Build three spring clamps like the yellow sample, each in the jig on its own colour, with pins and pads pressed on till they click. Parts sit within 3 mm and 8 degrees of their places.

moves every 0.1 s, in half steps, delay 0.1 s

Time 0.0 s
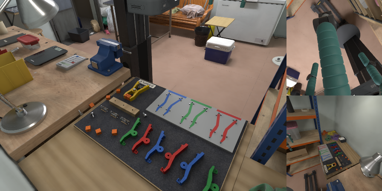C540 R589551448501600499440500420128e548455485

hold
B501500498
B503500493
B506500486
B510500479
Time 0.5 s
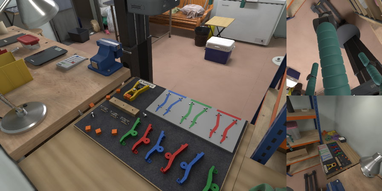C540 R588551447501600499439500421128e548455484

B514500473
B517500467
B520501460
B523502453
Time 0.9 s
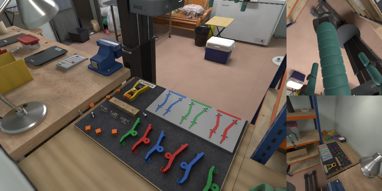C540 R585551433501600499431500428128e549455474

B526503448
B529504443
B531506438
B534508434
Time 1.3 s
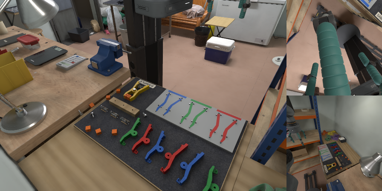C540 R578551416501600499421500439128e549455464

B536510430
B538513426
B538516423
B538519421
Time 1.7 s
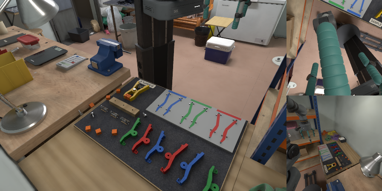C540 R567551394500600499409500458128e548455448

B538521419
B538524417
B536526416
B534528416
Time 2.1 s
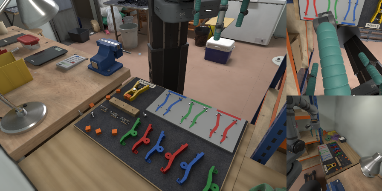C540 R552551376500600499402500481128e547455433

B531529417
B528530418
B524531419
B521531420
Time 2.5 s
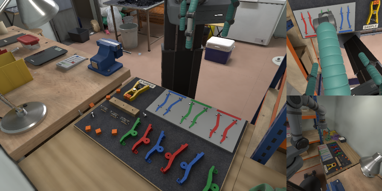C540 R533551366500600499400500510128e543455420

B519529424
B516528427
B512526430
B510524435
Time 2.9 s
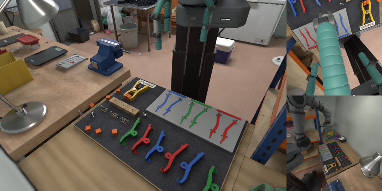C540 R520551366500600499405500530128e541455417

B507522440
B505520444
B505517448
B503515454
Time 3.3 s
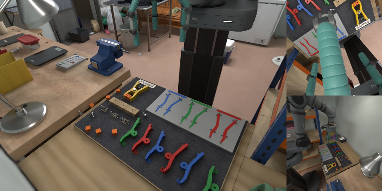C540 R507551372500600499412500548128e537455417

B501513461
B502510467
B501507474
B500506480
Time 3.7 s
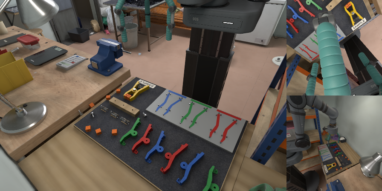C540 R501551376499600499417500556128e536455419

B500504487
B500502494
hold
hold
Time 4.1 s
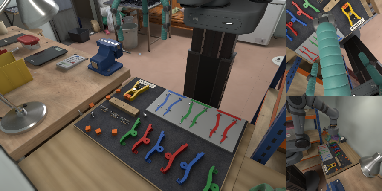C540 R499551378499600499419500559128e535455420

hold
hold
hold
R500506500
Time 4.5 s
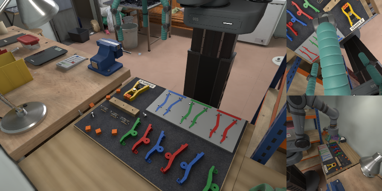C540 R499551378499600499419500559128e535455420

R500516500e500516500
R500530500e501534501
R500542500e500544500
R499552499e497544497
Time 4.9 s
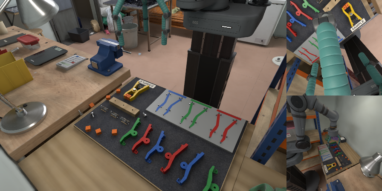C540 R499556378499600500419500559128e535458420

R500550500e497542497
R501544501e500540500
R500540500e501540501
R500540500e500540500
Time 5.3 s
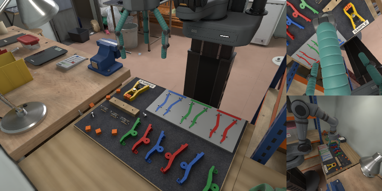C540 R499566378499600500419500559128e535468419

R500540500e500540500
R500538500e501540501
R500540500e501542501
R500540500e500542500
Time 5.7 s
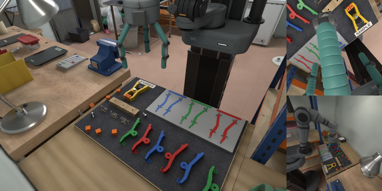C540 R499575378499600499419500559128e535476419

R500538500e501540501
R500528500e502540504
R500514500e502524504
hold
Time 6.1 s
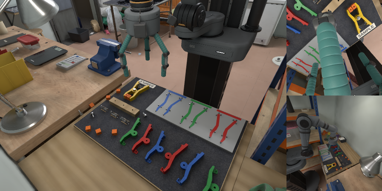C540 R499582378499600500419500559128e535485420

hold
hold
hold
R508506485500498500460
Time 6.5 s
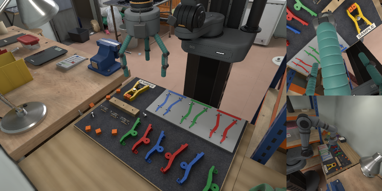C540 R499582378499600499419500559128e535486420

R515512471500494500460
R526518453500488500460
R533526439500484500460
R541534424500480500460
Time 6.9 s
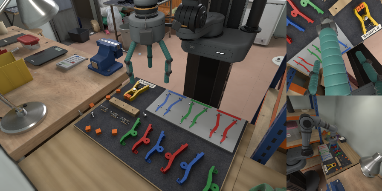C540 R503585371500600500416500554110e535487415

R547540411500476500460
R553548402500472500460
R554550401499468501460
R554552401497466500460
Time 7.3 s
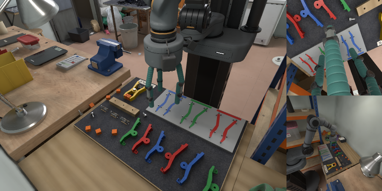C540 R514595351500600501407500537074e536491399

R551554401497466500462
R550558402497466500500
R550560405497464500500
R546558412497464500500
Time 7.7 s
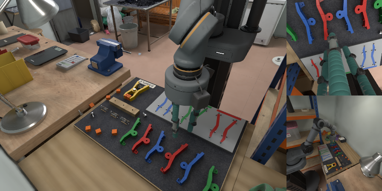C540 R526609327500600501400500508034e540505375

R538554424497466500500
R528548445497474500500
R517538466497482500500
R506520484496490499500
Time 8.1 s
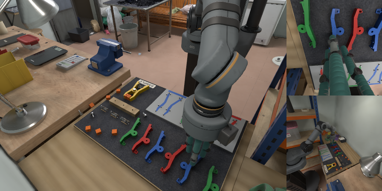C540 R533618315499600501401499489032e544514365

R500506494
hold
R500500500500500500500
hold
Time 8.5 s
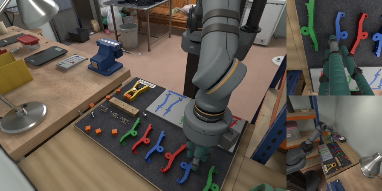C540 R533620314500600499401500486032e544516364

hold
R497508500
R497516500
R499524499
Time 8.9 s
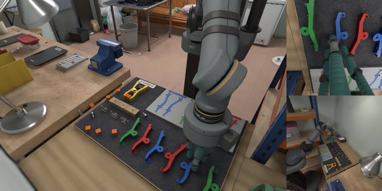C540 R533621314500600500401500486032e544517363

R500526500
R500518500
R500508500
hold
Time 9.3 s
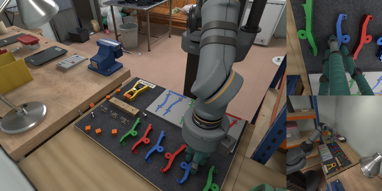C540 R533626314500600500401500486032e543519362

hold
R500500500500500500477
hold
hold
hold
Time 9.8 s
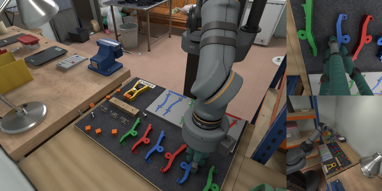C540 R533626314500600500401500486023e543519362

hold
hold
hold
hold
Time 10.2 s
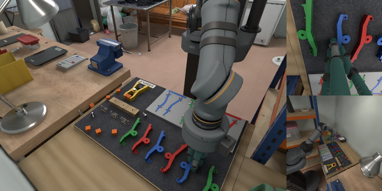C540 R533626314500600500401500486016e543519362

hold
hold
R500490500
R500480500
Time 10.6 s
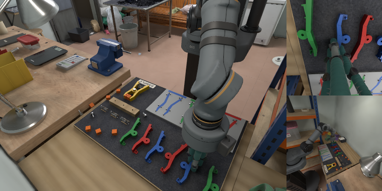C540 R533626314500600500401500486016e543519362

R500472500
R499470504
R496470534
R495474568
